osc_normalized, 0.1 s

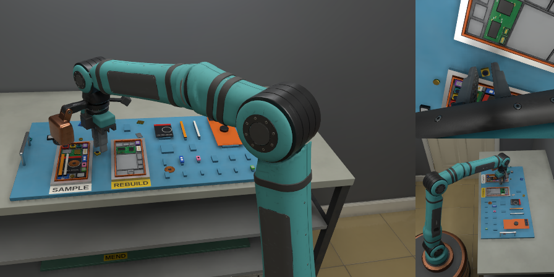R 576 457 40, 0 0 -100, -81 -58 0, 22. Camera -384 334 710, 82 -17 -55, -15 -99 8

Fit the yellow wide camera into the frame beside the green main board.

[0.001, 0.001, -0.014, 0.000, 0.000, 0.000, 0.59]
